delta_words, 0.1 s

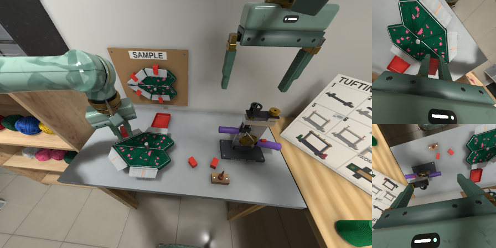R 143 132 242, 0 100 0, -100 0 10, 110. L -203 328 263, 0 100 0, -91 0 -41, 21. Base. Head 5 47. Camera 476, 0 73 69, 100 0 0

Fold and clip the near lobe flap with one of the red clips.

R tipaway 0 L right 33 down 26 near 41 cw 14 close 21 B500500500
